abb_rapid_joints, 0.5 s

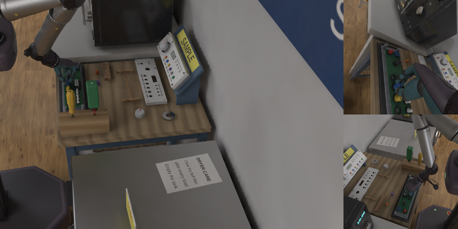R joints 20 72 20 137 -13 -55 -58, 329 88 57, 13 -12 -98, 69 72 0, 7, tips 14 35 125, 24 56 126, 7 58 125, -10 41 61, -21 40 55. Torso joints 883. Base. Camera 297 -1507 1209, 24 72 -65, 96 -27 5
MoveAbsJ [20.1,72.5,19.5,137.4,-12.7,-55.0,-58.3], vmax, fine, tool0;
g_MoveTo 6.9;
Set_thumb [14.3,35.1,124.7];
Set_index [23.9,56.4,126.1];
Set_middle [6.5,57.7,125.5];
Set_ring [-10.0,40.8,61.0];
Set_little [-21.5,40.2,55.3];
Set_torso [883.5];
Set_base [0.0,0.0,0.0];

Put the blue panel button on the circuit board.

MoveAbsJ [27.8,74.3,18.6,135.8,-25.0,-51.1,-53.7], vmax, fine, tool0;
g_MoveTo 0.0;
Set_thumb [15.6,40.4,122.9];
Set_index [23.3,53.2,124.9];
Set_middle [6.3,56.1,124.8];
Set_ring [-10.1,40.6,61.6];
Set_little [-21.1,40.1,55.2];
Set_base [0.2,0.2,0.0];
